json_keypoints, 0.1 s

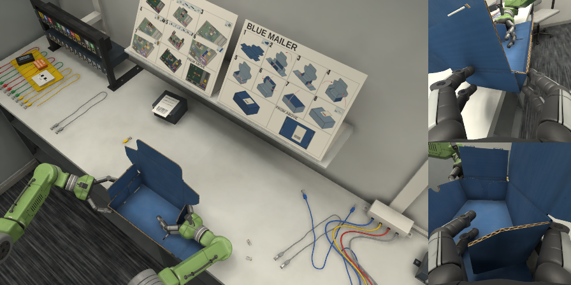R 591 -104 882, 14 98 -17, 99 -13 8, 82, tips 18 -49 147, 18 49 146, -18 49 146, -18 -49 146. L 516 97 911, 36 -83 -42, -91 -22 -35, 90, tips 18 54 147, 18 -52 147, -18 -52 147, -18 52 147. Base. Camera 154 -579 2168, 50 32 -81, 53 -85 0
{"right": {"points": [573.3, -220.8, 901.9, 540.3, -97.0, 877.9, 640.9, -110.5, 885.8], "thumb": [18.5, -48.8, 146.6], "index": [18.4, 49.0, 146.1], "middle": [-18.4, 49.1, 146.1], "ring": [-18.4, -49.1, 146.4]}, "left": {"points": [472.5, 196.9, 961.5, 466.1, 85.2, 891.4, 566.1, 109.2, 930.0], "thumb": [18.2, 53.6, 146.6], "index": [18.4, -52.2, 147.0], "middle": [-18.4, -51.6, 147.0], "ring": [-18.4, 51.8, 146.7]}, "base": [0.0, 0.0, 0.000]}

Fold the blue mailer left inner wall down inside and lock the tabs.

{"right": {"points": [570.2, -219.2, 889.8, 545.2, -96.8, 863.3, 631.1, -108.2, 873.3], "thumb": [18.9, -48.8, 146.6], "index": [18.4, 42.0, 145.8], "middle": [-18.4, 49.0, 146.0], "ring": [-18.4, -36.1, 145.7]}, "left": {"points": [484.0, 186.5, 976.6, 479.8, 83.1, 895.5, 576.0, 99.8, 940.5], "thumb": [18.3, 52.5, 146.7], "index": [18.4, -51.4, 147.1], "middle": [-18.4, -51.9, 147.0], "ring": [-18.4, 51.9, 146.7]}, "base": [0.1, 0.0, 0.000]}
